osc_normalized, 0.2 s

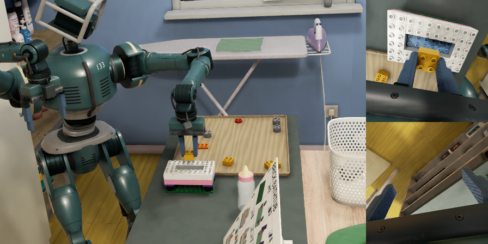R 433 -250 325, 1 0 -100, -35 94 -1, 110. L 545 165 124, 0 1 -100, -66 -75 0, 30. Base. Camera 1961 -648 945, -80 45 -40, 52 85 -7

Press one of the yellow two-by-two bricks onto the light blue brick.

[0.000, 0.000, 0.000, 0.000, 0.000, 0.000, -1.00, 0.009, -0.027, -0.105, -0.007, -0.004, 0.019, 0.65, 0.000, 0.000, 0.000]
